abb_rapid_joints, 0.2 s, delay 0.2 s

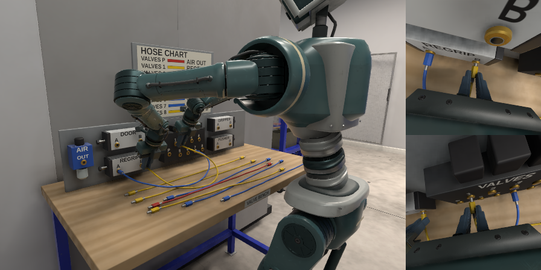R joints 91 -2 -111 70 -113 63 -97, 577 60 126, 50 0 -87, 1 -100 0, 13. L joints 84 44 -112 91 -125 48 -114, 577 238 63, 49 0 -87, 0 -100 0, 13. Torso joints 473. Base. Camera -284 721 397, 72 -66 -21, -68 -73 1
T_ROB_R: MoveAbsJ [90.8,-1.8,-111.4,70.0,-113.1,62.9,-97.3], vmax, fine, tool0;
T_ROB_R: g_MoveTo 12.7;
T_ROB_L: MoveAbsJ [84.1,43.5,-111.9,90.9,-125.0,48.2,-113.6], vmax, fine, tool0;
T_ROB_L: g_MoveTo 12.7;
Set_torso [473.1];
Set_base [0.0,0.0,0.0];

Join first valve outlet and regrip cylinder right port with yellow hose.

T_ROB_R: MoveAbsJ [90.1,-2.8,-111.2,66.0,-112.4,62.0,-100.0], vmax, fine, tool0;
T_ROB_R: g_MoveTo 0.0;
T_ROB_L: MoveAbsJ [83.8,41.8,-111.6,87.2,-122.9,47.1,-116.1], vmax, fine, tool0;
T_ROB_L: g_MoveTo 0.0;
